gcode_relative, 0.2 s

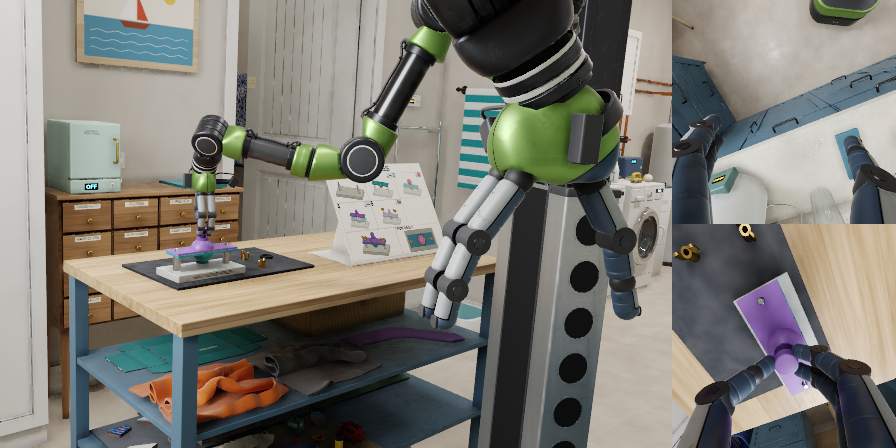R 576 -392 122, -1 1 -100, -17 98 2, 16, tips 0 -16 145, 12 17 146, -12 17 146. L 403 800 295, 0 0 -100, -100 0 0, 126, tips 0 75 145, 12 -74 147, -12 -74 147. Base. Camera 657 1206 420, -25 -95 -17, -97 24 6

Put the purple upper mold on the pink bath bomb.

T1 G91 G1 X0.0 Y0.0 Z0.0 A0.0 B0.0 C0.0 S1.4
T1 M100 (thumb) 0.0 -4.8 2.0
T1 M100 (index) 0.0 4.6 0.8
T1 M100 (middle) 0.0 5.6 1.7
